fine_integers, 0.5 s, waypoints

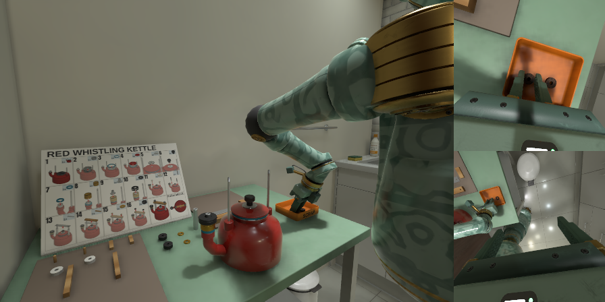R 381 -297 410, 3 1 -100, -1 -100 -1, 110. L 437 -44 21, 44 3 -90, 6 -100 -1, 21. Base. Camera -42 570 345, 83 -54 -13, -54 -84 0
38088,-29704,41016,-31361,111,-420,11000,43726,-4377,2099,-30394,-934,-7014,2144,0,0,0

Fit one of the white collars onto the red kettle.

38106,-29715,41027,-31360,113,-420,11000,43662,-4344,2154,-30397,-933,-7019,3344,1,-1,1
